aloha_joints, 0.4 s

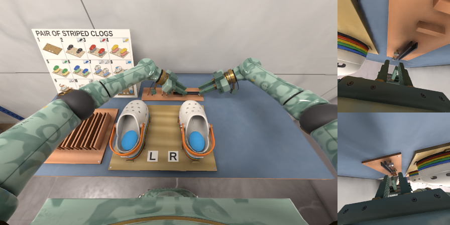R joints 74 39 -66 63 146 -83 122, 611 -169 48, 1 82 -57, -100 1 0, 25. L joints 79 11 -76 56 131 -62 131, 608 -79 45, -1 -82 -57, 100 -1 0, 25. Torso joints 244. Base. Head 0 55. Camera 179 0 458, 57 0 -82, 0 -100 0
[1.386, 0.183, -1.326, 0.982, 2.294, -1.075, 2.287, 0.23, 1.291, 0.672, -1.143, 1.097, 2.555, -1.447, 2.138, 0.23, 0.244, 0.000, 0.000, 0.000, 0.001, 0.960]

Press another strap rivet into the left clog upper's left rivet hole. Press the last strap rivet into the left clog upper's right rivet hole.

[1.351, 0.162, -1.315, 0.932, 2.290, -1.074, 2.236, 0.22, 1.263, 0.645, -1.141, 1.046, 2.545, -1.451, 2.088, 0.22, 0.244, 0.000, 0.000, 0.000, 0.001, 0.960]
